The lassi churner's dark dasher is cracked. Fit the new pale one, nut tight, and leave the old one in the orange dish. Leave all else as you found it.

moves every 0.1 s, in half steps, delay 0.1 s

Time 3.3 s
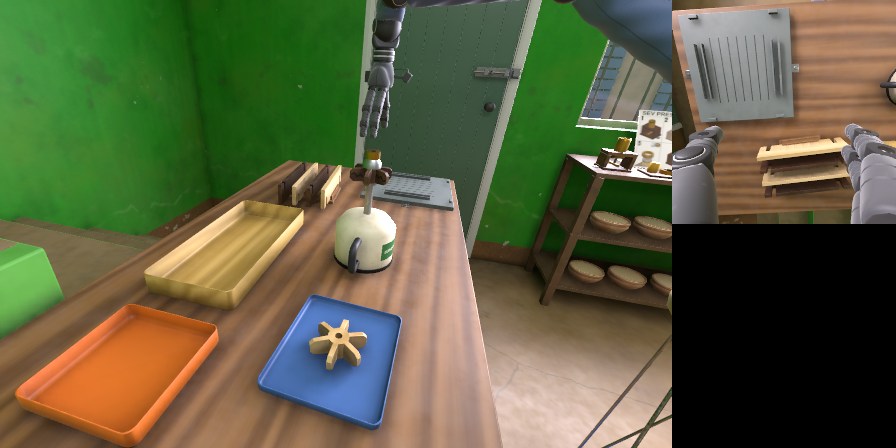C526 R532538505500600500462500407153t500408677i515590678m485590678e641440488

R502496498
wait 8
R500496494t500501500i500499500m500499500
R500492478500498500500t500509500i500491500m500491500
R498486458500494500500t500512500i500488500m500488500
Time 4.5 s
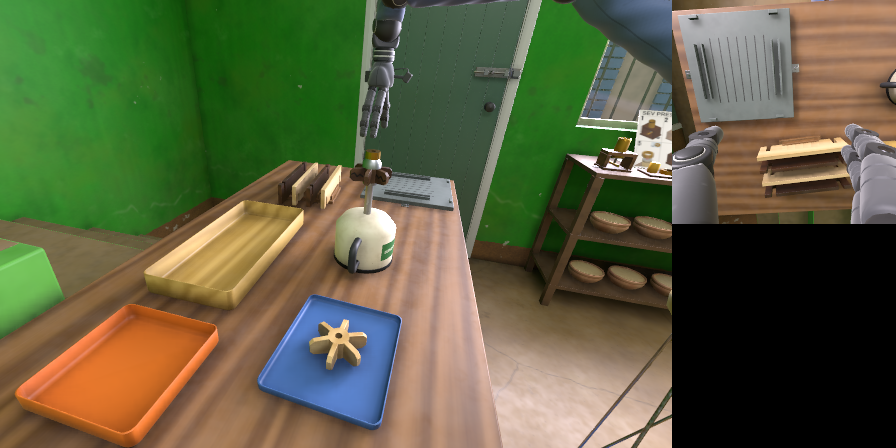C526 R532538505500600500462500407153t500408677i515590678m485590678e641440488

R494476430500488500500t500511500i500489500m500489500
R491468406500484500500t500509499i500490499m500490499e492480482
R489464388500478500500t500507499i500489499m500490499e488474476
R489462376500472500500t500506500i500489500m500489500e484472470
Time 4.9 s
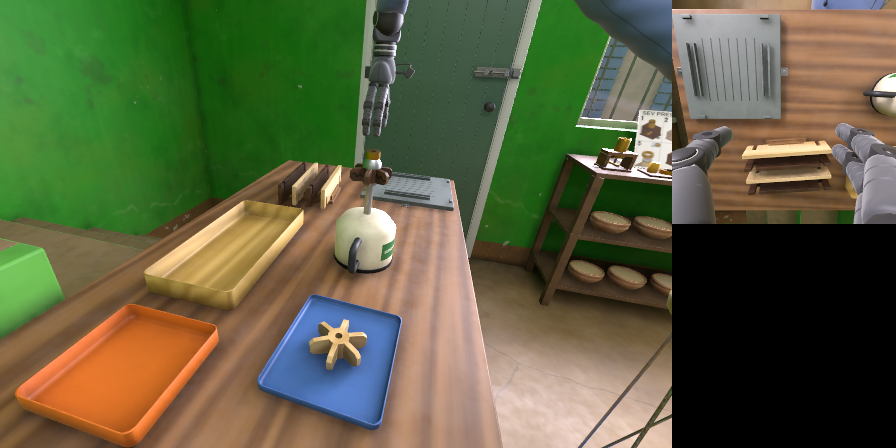C526 R531534492500600500469500405132t500422677i515576679m485576679e641437486

R489464372498468500500t500506500i500488500m500488500e482472468
R489468372498466500500t500507500i500488500m500488500e478474468
R489474370498466500500t500508500i500488500m500488500e474476468
R489478370498466500500t500508500i500488500m500488500e470478464
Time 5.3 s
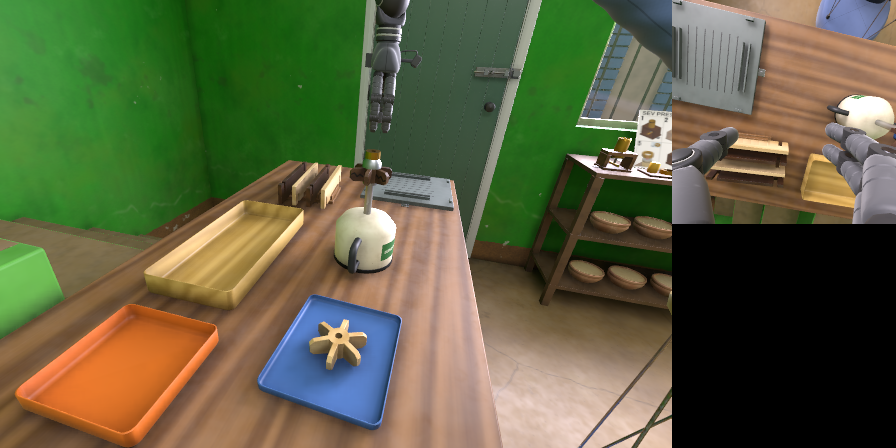C526 R529527466500600501491501400110t500430677i515562678m485562678e638430479

R489482368498464500500t500509500i500488499m500488500e466482462
R489486368498464500500t500509500i500488495m500488495e462484462
R489492368498468500500t500509500i500488489m500488490e460488462
R487496370498470500500t500509500i500486483m500487483e458490460
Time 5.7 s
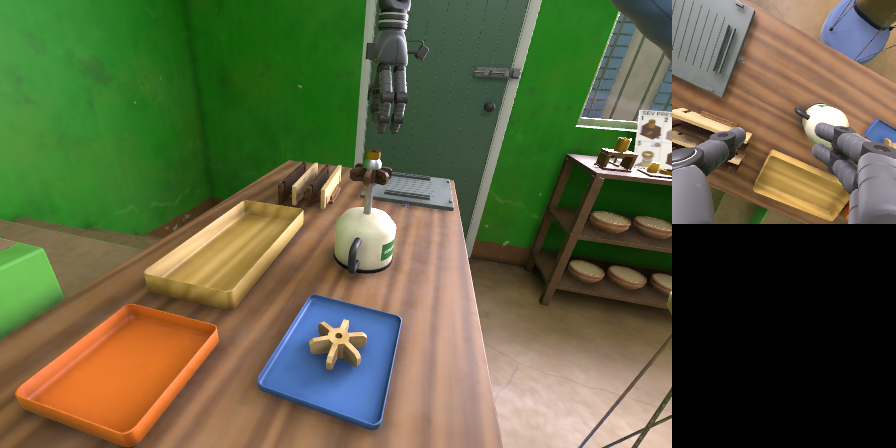C526 R527524439500600501516501401085t500440677i515547677m485548677e632425470

R489498378498476500500t500509500i500489487m500489486e458492460
R491496394498482500500t500512493i500490492m500490491e462494466
R496496420498488500500t500512489i500497498m500497498e472498476
R498498448498492500500t500512485i500497500m500496500
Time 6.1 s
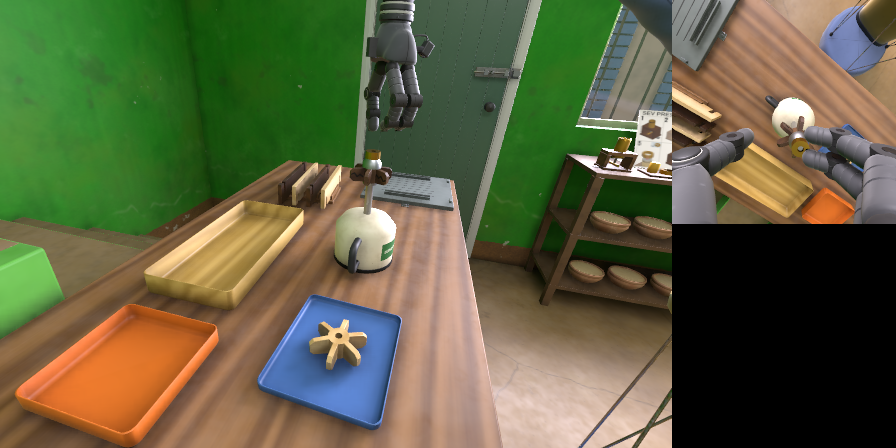C526 R524524415500600501533501406059t500451676i515532661m485532660e624421461

R498498474t500512487i500498500
R500498490t500510492
R500498496498500500500t500503502i500495498m500495498
Rt500494504i500499500m500499500
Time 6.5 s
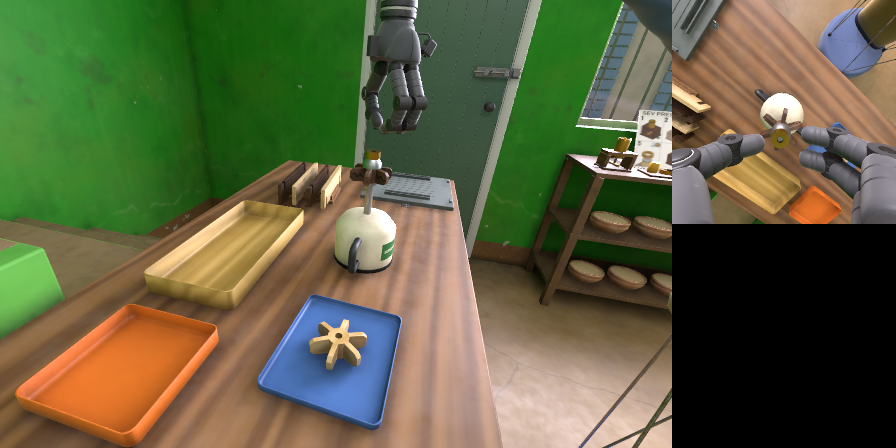C526 R524524408500600501537501407039t500467659i515529660m485529660e621421458

Rt500499499
Ri500502501m500502501
R502494496t500504496
R502494494t500503499i500501500m500501500
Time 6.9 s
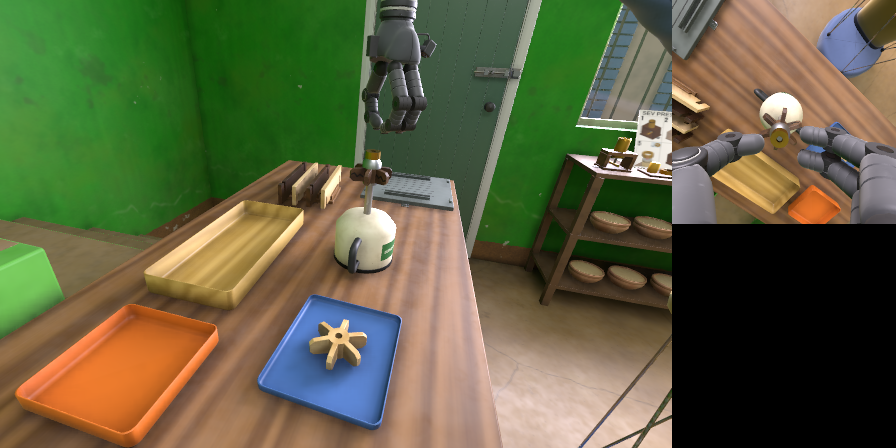C526 R524524408500600500537500407039t500466660i515528660m485528660e621421458

hold
Rt500502500
hold
hold
R492508498500520500500
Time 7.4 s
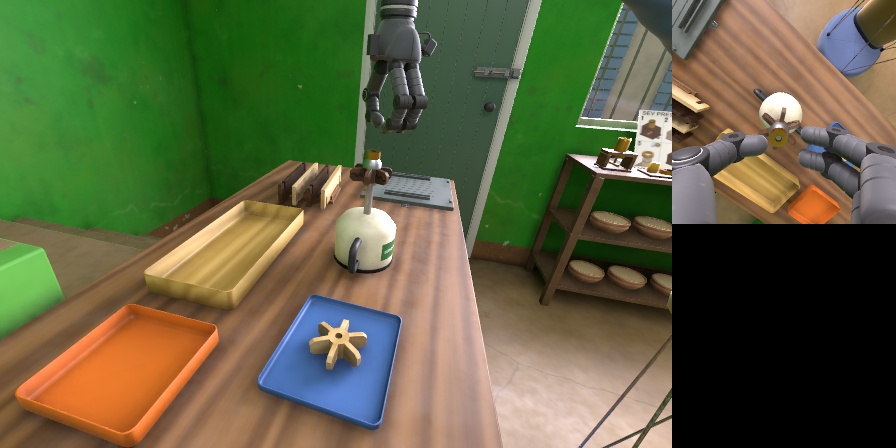C526 R524524407500600500537500407037t500470659i515528660m485528660e621421458

R482522496500540500500
R476532496500560500500e474514492
R480534496500570500500e478508490
R488532496500570500500e480520504
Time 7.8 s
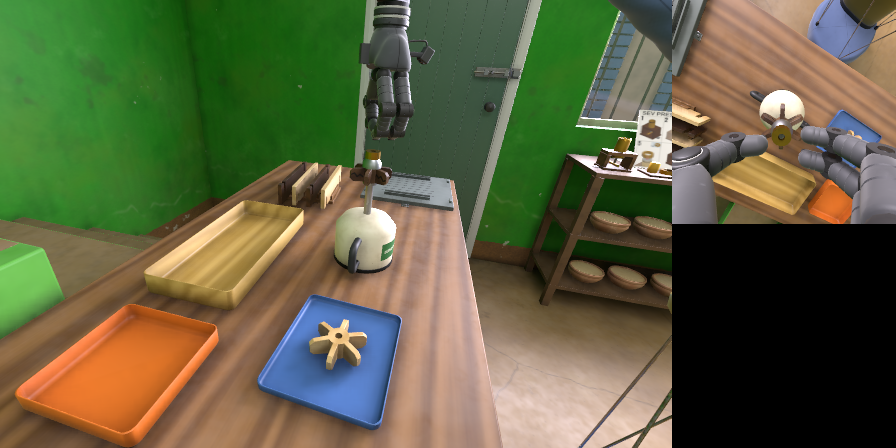C526 R521528407500600500512500401036t500470659i515528660m485528660e618424458

R496534498500562500500e478534518
R498532500500550500500
R500526498500536500500
R502514496500518500500
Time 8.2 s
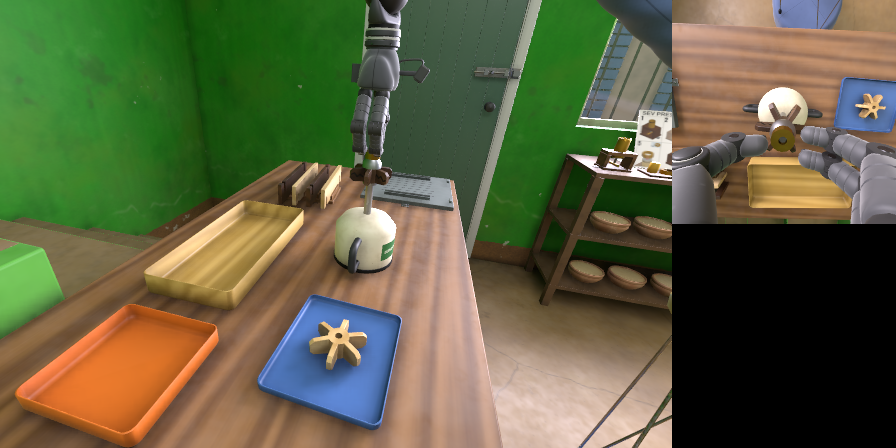C526 R519534407500600500471500404036t500470659i515528660m485528660e614428459

R504502496500506500500
hold
hold
hold
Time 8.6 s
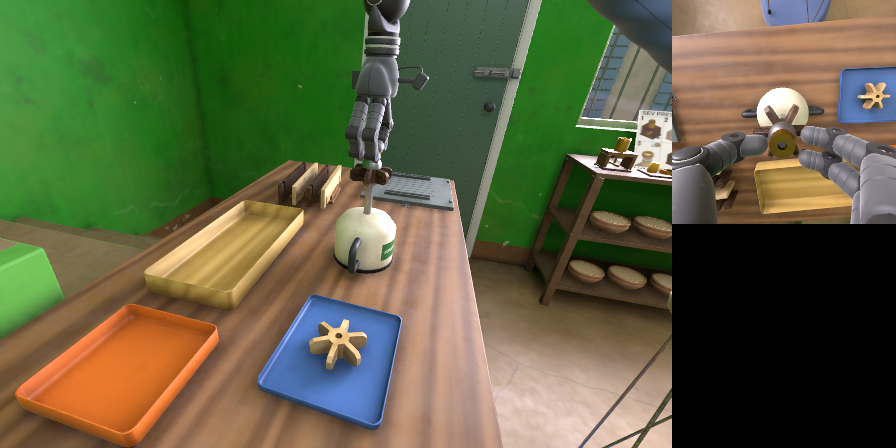C526 R519537407500600500459500409036t500470659i515528660m485528660e613430461

R502496500t500504500i500496500m500496500
Rt500505500i500495500m500495500
Ri500495500m500495500
Rt500503500i500495500m500495500
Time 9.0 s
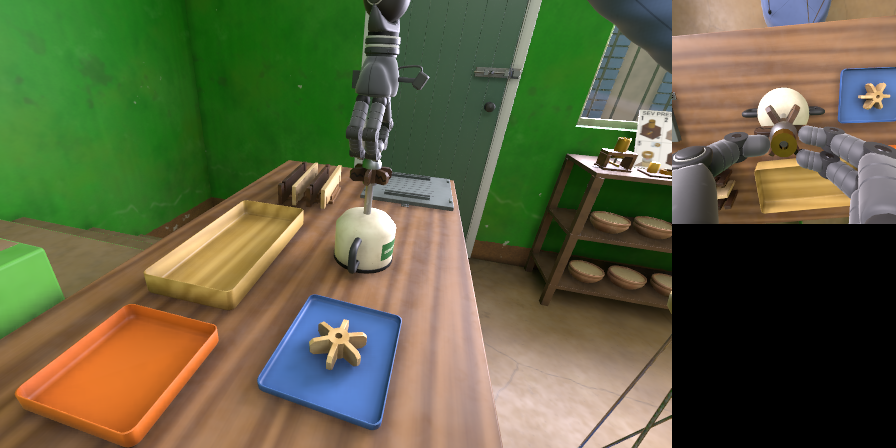C526 R519537408500600500460500409029t500473659i515525660m485525660e613430461

Rt500498500i500495500m500495500
Ri500495500m500495500
Ri500495500m500495500
R502498498i500495500m500495500
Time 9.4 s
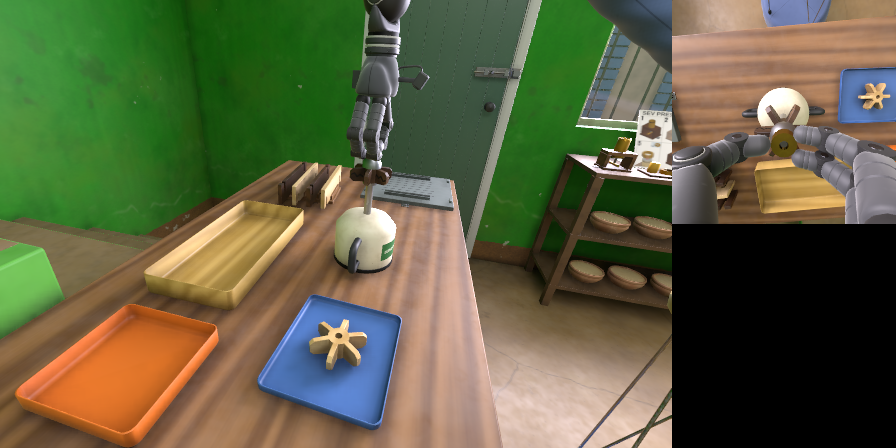C526 R519537408500600500460500409025t500472659i515520660m485520660e613430461

Ri500498500m500495500
Rt500503500m500499500
Rt500505499i500498499m500499499
Rt500507498i500496498m500497498
Rt500508496i500494496m500494496
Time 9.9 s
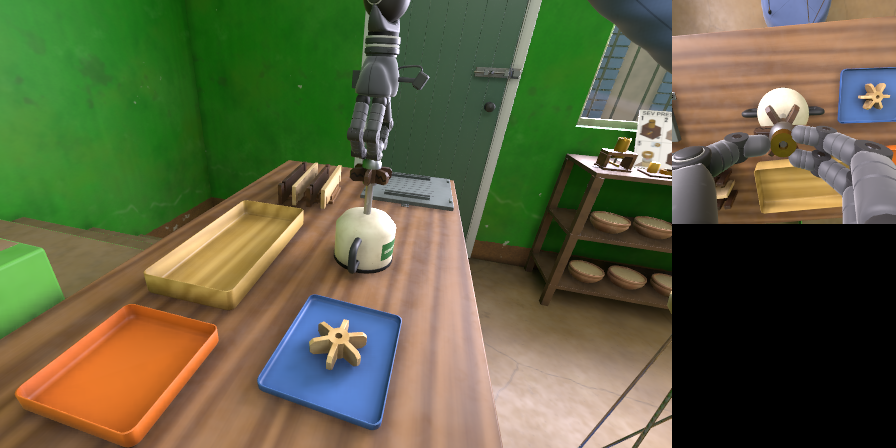C526 R519537408500600500460500409022t500474659i515518661m485517661e613430461

Rt500506497i500494497m500494497
Rt500506497i500493497
Ri500493497
Rt500507497i500492497m500493497
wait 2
R502496498502458502500
R502496498502416502500e506478482
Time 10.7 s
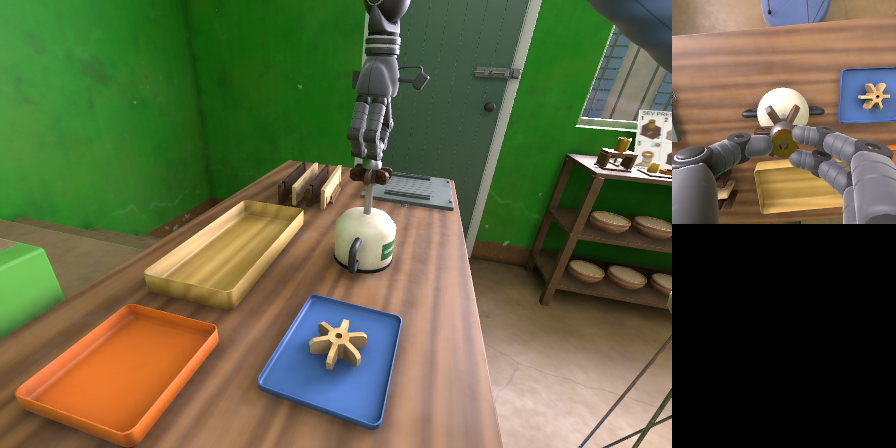C526 R519537408500600499460500409020t500476658i515518660m485517660e613430461

R502496498500398500500
R502498498500396500500e506474478
R500498498500396502500
R502496498502394502500e508472474
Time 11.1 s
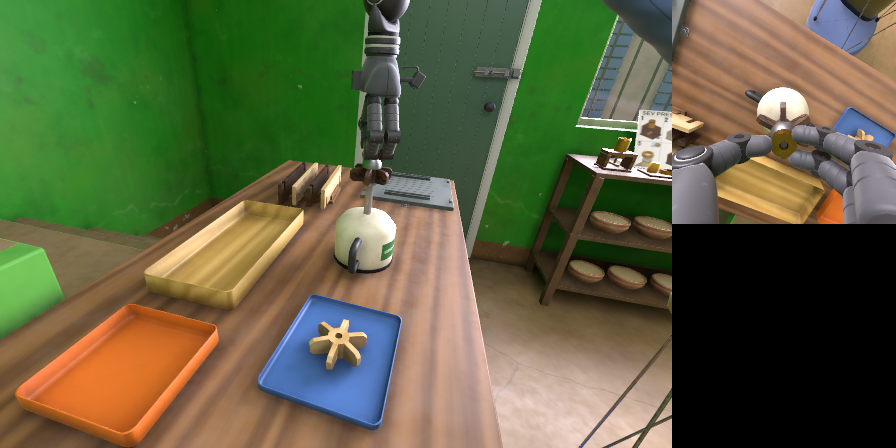C526 R519537408501600499523499403020t500476658i515518660m485517660e615425457

R500498498500396502500
R500498498500396502500e508474472
R500498500500396502500
R500498498502396502500
